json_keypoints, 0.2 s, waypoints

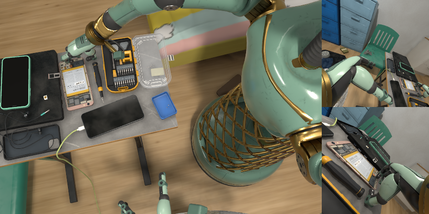R 536 -248 4, 18 0 -98, 98 2 18, 21, tips 13 16 91, 14 63 91, 5 37 62. L 425 166 212, 19 -87 -45, -88 -35 32, 81, tips 13 10 103, 18 -89 104, 3 -89 105. Camera 398 200 853, -7 -29 -95, -97 22 0
{"right": {"points": [514.5, -248.3, 122.2, 516.1, -248.2, 0.5, 556.3, -247.5, 7.9], "thumb": [13.5, 16.1, 90.7], "index": [13.5, 62.6, 91.5], "middle": [5.4, 36.6, 62.1]}, "left": {"points": [403.1, 270.9, 265.7, 381.1, 148.3, 227.9, 469.7, 183.6, 195.8], "thumb": [12.7, 10.3, 103.3], "index": [17.8, -89.0, 104.3], "middle": [3.4, -89.5, 105.3]}}

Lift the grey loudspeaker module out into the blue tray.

{"right": {"points": [525.2, -247.4, 124.7, 516.5, -247.3, 3.2, 557.9, -246.3, 7.3], "thumb": [13.0, 15.5, 90.5], "index": [13.3, 62.9, 91.4], "middle": [5.4, 36.1, 62.4]}, "left": {"points": [403.3, 270.7, 265.6, 381.3, 148.1, 227.8, 469.9, 183.4, 195.8]}}
